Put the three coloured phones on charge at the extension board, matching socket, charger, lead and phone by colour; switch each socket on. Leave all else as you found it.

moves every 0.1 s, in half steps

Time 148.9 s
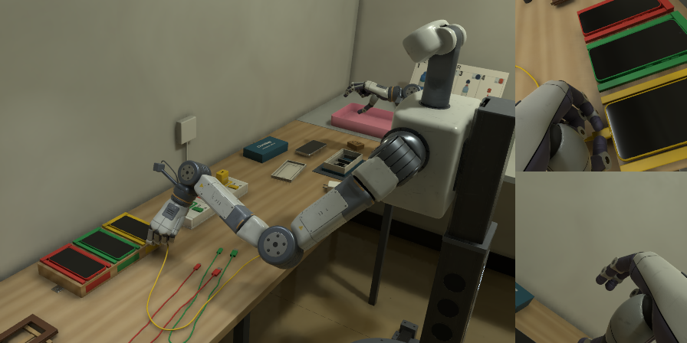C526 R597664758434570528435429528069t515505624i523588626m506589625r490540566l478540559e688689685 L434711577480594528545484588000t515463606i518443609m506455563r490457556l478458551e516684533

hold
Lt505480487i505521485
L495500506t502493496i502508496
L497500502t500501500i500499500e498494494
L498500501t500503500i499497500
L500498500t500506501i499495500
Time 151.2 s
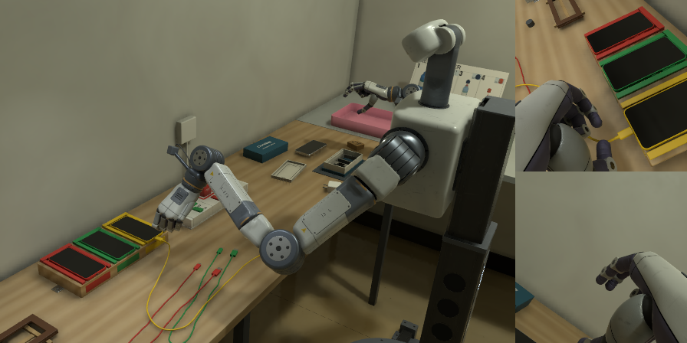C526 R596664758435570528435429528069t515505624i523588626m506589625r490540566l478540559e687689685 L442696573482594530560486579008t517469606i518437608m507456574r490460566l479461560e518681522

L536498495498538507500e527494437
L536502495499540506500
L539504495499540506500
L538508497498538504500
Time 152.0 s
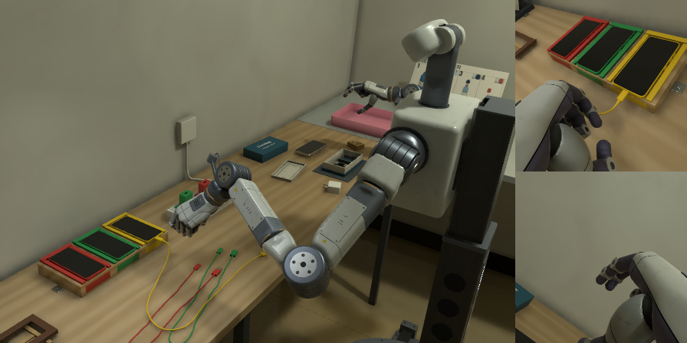C526 R596664758434570528435429528069t515505624i523588626m506589625r490540566l478540559e687689685 L457698572492594534592494538008t517469606i518437608m507456574r490460566l479461560e530678499

L538516497498538504500
L537518499498540504500
L537520499499540506500
L538522501498538507500e529468456
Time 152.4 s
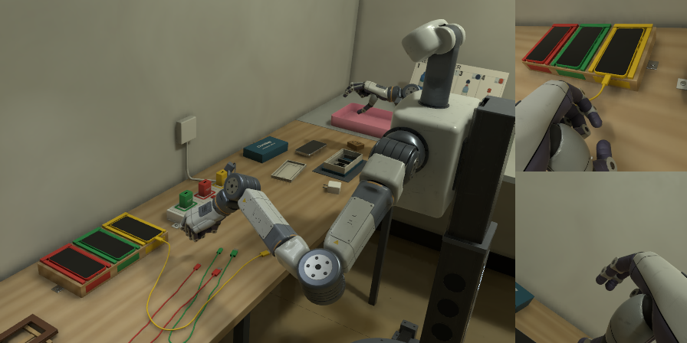C526 R596664758434570528435429528069t515505624i523588626m506589625r490540566l478540559e687689685 L465702571498594534599498512008t517469606i518437608m507456574r490460566l479461560e537673489

L537524502498538507500
L536526505498538504500
L534530505498538504500
L529532506498536504500
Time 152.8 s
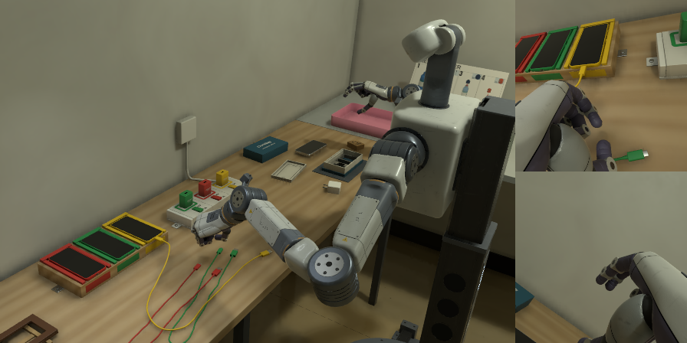C526 R596664758435570528435429528069t515505624i523588626m506589625r490540566l478540559e687689685 L473707572503595532599501486008t517469606i518437608m507456574r490460566l479461560e541667483

L523532508498530504500
L516530511500520503500
L509522508500510503500
L504512505
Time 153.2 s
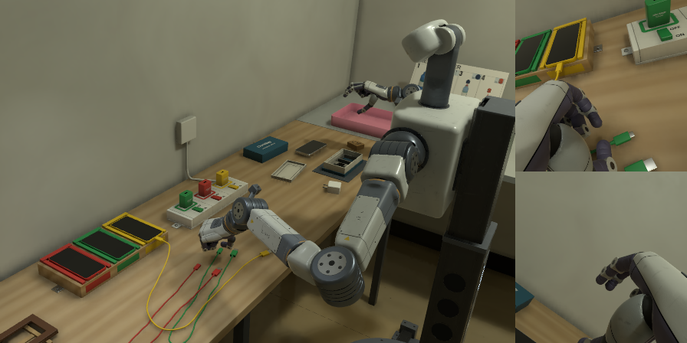C526 R596664758435570528435429528069t515505624i523588626m506589625r490540566l478540559e688689685 L476713574506595530596504471008t517469606i518437608m507456574r490460566l479461560e542666481

L501504502500502500500
hold
L500500500
L501502502
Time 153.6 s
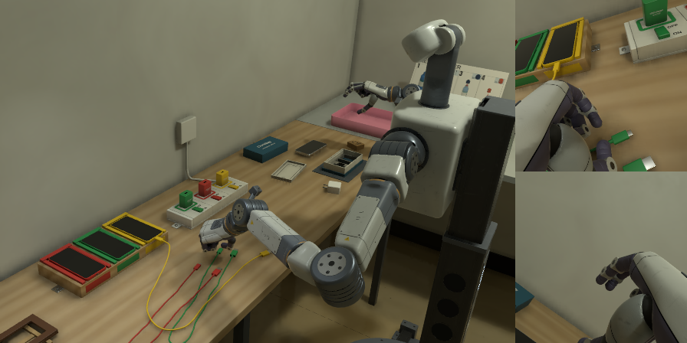C526 R596664758435570528435429528069t515505624i523588626m506589625r490540566l478540559e688689685 L476713574506595530595504470008t517469606i518437608m507456574r490460566l479461560e542666482

L502514509
L503528518
L504536519
L504536515500498500500
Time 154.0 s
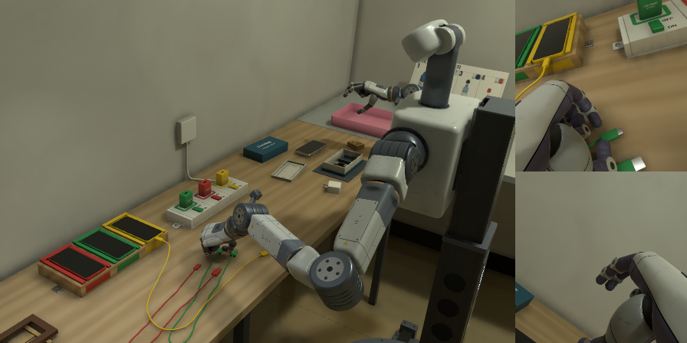C526 R596664758435570528435429528069t515505624i523588626m506589625r490540566l478540559e688689685 L477718577506595530595503470008t517469606i518437608m507456574r490460566l479461560e543671484

L499526508500492500500
L495516504500486500500
L491514502500478500500
L488514504500474500500
